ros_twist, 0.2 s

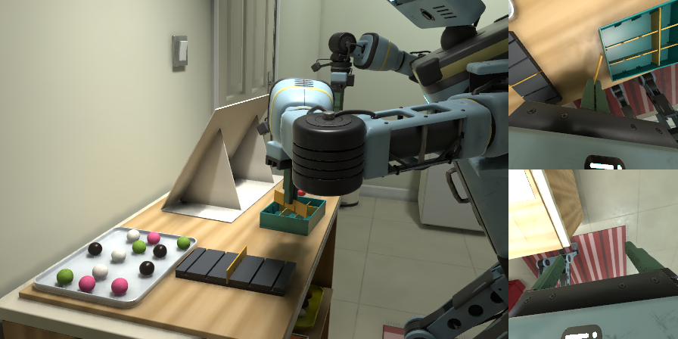R 402 -459 216, -1 -1 -100, 0 -100 1, 110. L 430 166 111, 4 -2 -100, -63 -78 -1, 1. Base. Camera 261 1066 423, 26 -93 -27, -96 -27 2

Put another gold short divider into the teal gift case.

right_twist: {linear: {x: 0.000, y: 0.000, z: 0.000}, angular: {x: 0.00, y: 0.00, z: 0.00}}
right_gripper: {position: 0.110}
left_twist: {linear: {x: 0.024, y: -0.225, z: 0.000}, angular: {x: -0.03, y: -0.05, z: 1.02}}
left_gripper: {position: 0.000}
cmd_vel: {linear: {x: 0.000, y: 0.000}, angular: {z: 0.00}}
